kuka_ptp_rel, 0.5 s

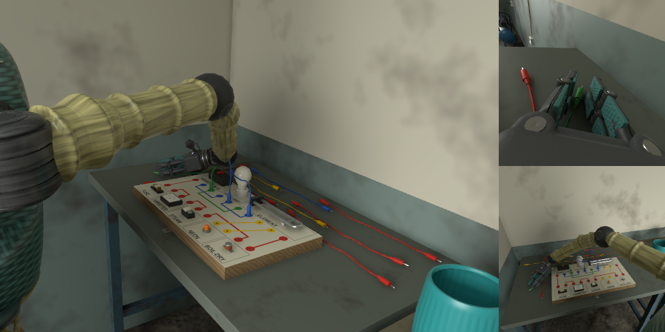R joints 96 -6 32 53 -142 74 -125, 799 266 29, -50 81 -31, 85 52 -1, 26. Torso joints 578. Base. Camera -202 -871 566, 75 57 -33, 62 -79 5

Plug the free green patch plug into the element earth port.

PTP_REL {A1 -0.35, A2 -0.20, A3 -0.17, A4 -0.66, A5 -0.06, A6 0.51, A7 0.23}
GRIP(15.8)
